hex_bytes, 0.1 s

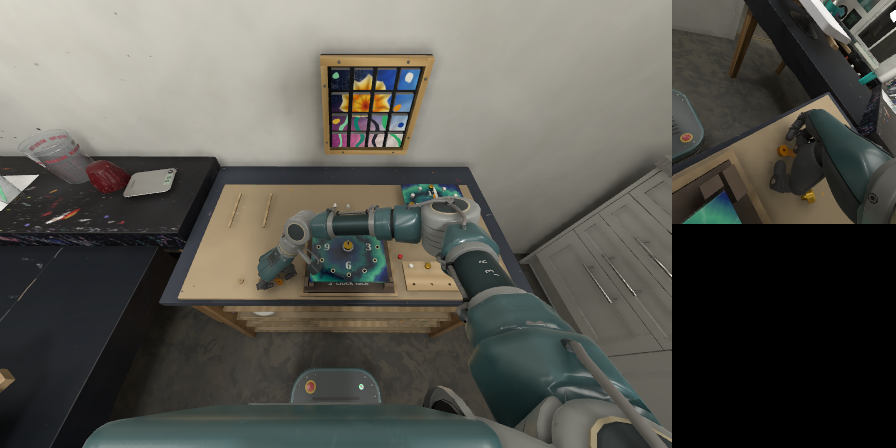R -168 642 251, -1 100 -1, -87 -1 -49, 20, tips 17 22 107, 17 71 107, 7 43 68, -10 41 60, -22 39 54. Base. Head 0 54. Camera 1453, 0 81 59, 100 0 0

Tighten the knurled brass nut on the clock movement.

8008037C0800800800CAD80080080080080080080080080080080080080080380E800800800800800
